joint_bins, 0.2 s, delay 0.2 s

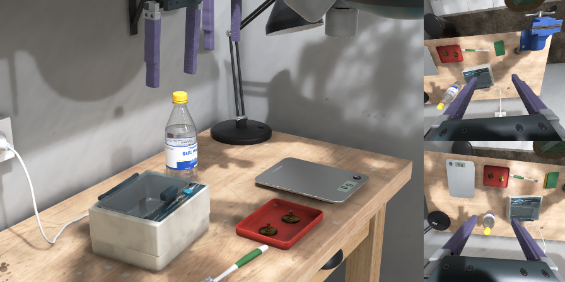R joints 76 20 -72 84 -104 101 -119, 376 -78 368, 0 0 -100, 0 100 0, 80. L joints 70 67 -65 134 85 -99 65, 262 227 389, 7 1 -100, -1 100 1, 80. Torso joints 827. Camera -333 985 647, 53 -77 -36, -82 -57 -1

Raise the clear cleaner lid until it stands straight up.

128 128 128 128 128 128 128 255 105 109 107 128 66 136 152 255 128
